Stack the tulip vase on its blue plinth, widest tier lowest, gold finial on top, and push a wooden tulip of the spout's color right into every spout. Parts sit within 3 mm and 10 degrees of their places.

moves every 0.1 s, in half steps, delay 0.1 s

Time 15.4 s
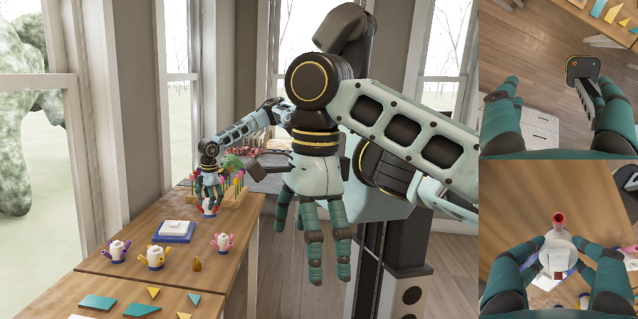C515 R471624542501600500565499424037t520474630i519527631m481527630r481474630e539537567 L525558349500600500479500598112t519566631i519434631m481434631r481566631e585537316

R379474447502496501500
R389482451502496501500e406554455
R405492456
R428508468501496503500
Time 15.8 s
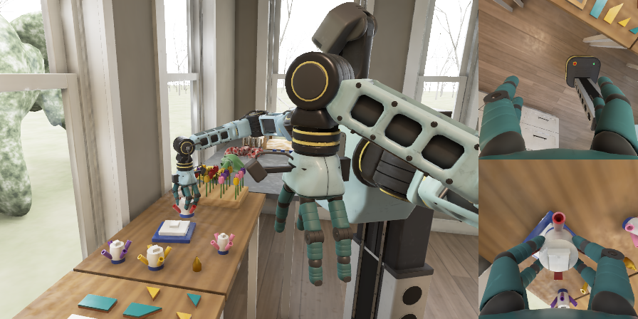C515 R451621533501600500567499425037t520474630i519527631m481527630r481474630e522549561 L525558349500600500479500598112t519566631i519434631m481434631r481566631e585537316

R453522480
R478524491
R492516497
R500506500
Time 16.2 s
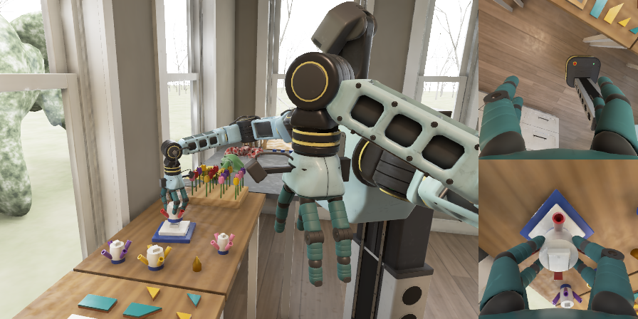C515 R442624530501600500568499426037t520474630i519527631m481527630r481474630e513553555 L525558349500600500479500598112t519566631i519434631m481434631r481566631e586537316

hold
R503500499
hold
hold
hold
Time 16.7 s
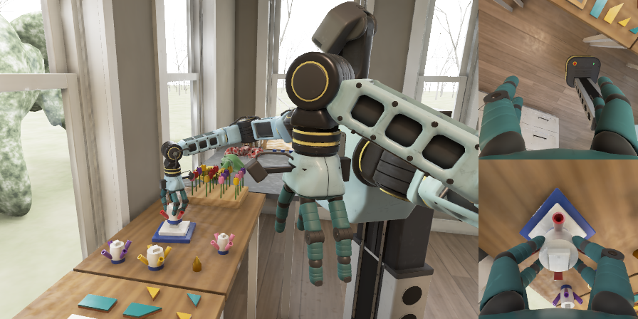C515 R442625530500600500568500426037t520474630i519527631m481527630r481474630e513554555 L526558349500600500479500598112t519566631i519434631m481434631r481566631e586537316

Ri501454473m501455473r501544474
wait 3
R501498503497500501500
R500502504497498501500
R500506504497498501500
R500508500
R501510498
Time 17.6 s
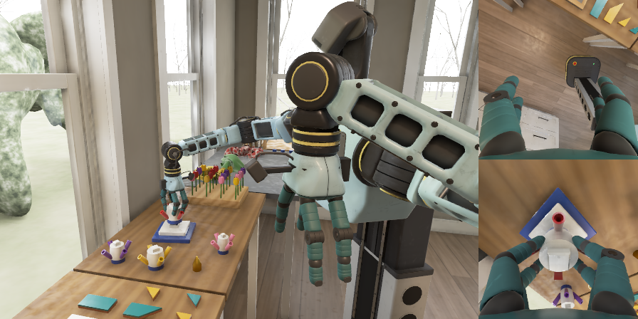C515 R442626530500600499568499427037t520474630i519527630m481527630r481474630e513554555 L526558349500600500479500598112t519566631i519434631m481434631r481566631e586537316

R501510498
R503510499i501454473m501455473r501544474
R502508501i501454473m501455473r501544475
R502508501i501454473m501455473r501544475
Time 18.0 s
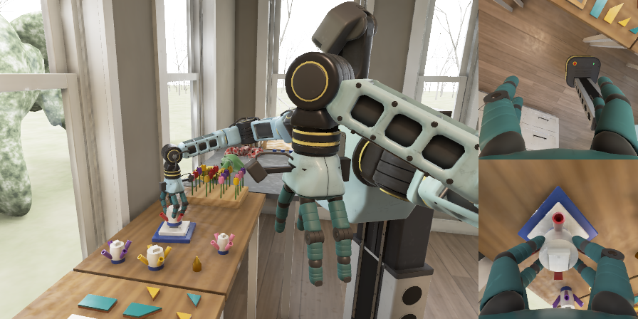C515 R442628530500600498568499427037t520474630i519527630m481527630r481474630e513555554 L526558349500600500479500598112t519566631i519434631m481434631r481566631e586537316

R502510501i501454473m501455473r501544475
R503510499i501454473m501455473r501544475
R503510499i501454473m501455473r501544475
Ri501454473m501455473r501544475
